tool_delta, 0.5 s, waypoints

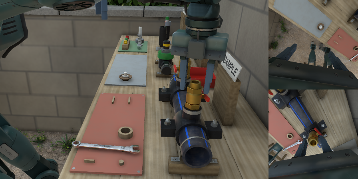R 142 239 535, 1 100 0, 92 -1 -38, 43. L -122 150 989, 0 100 0, 30 0 -95, 110. Base. Camera 413, 0 42 91, 100 -1 0

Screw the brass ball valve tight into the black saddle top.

R500500499500500399500 L499500501 B500500500
